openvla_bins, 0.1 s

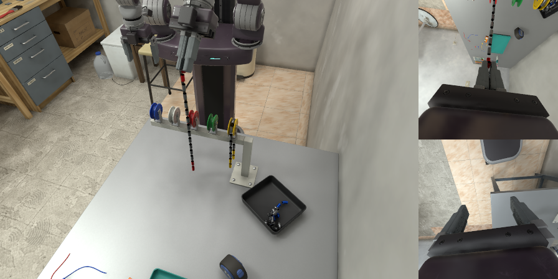R -247 -304 977, 4 67 74, 98 13 -17, 94. L -57 -169 601, -23 96 15, 91 27 -31, 7. Camera 742, -4 -67 -74

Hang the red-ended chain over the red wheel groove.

128 128 128 128 128 128 255 126 128 129 128 128 128 1
